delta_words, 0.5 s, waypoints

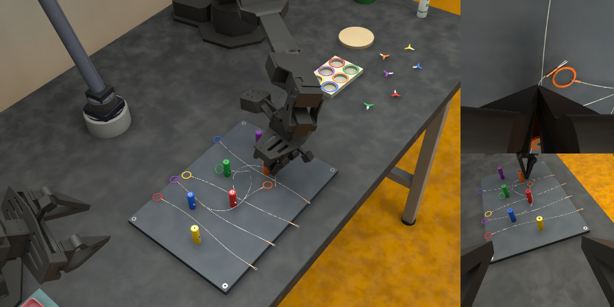R -247 626 465, 65 58 49, 57 6 -82, 66. L 29 799 710, -30 95 3, -64 -17 -75, 0. Camera 819, -5 72 69, 100 7 0

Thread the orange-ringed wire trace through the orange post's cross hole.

R right 1 tipaway 0 L right 0 tipaway 0 open 24
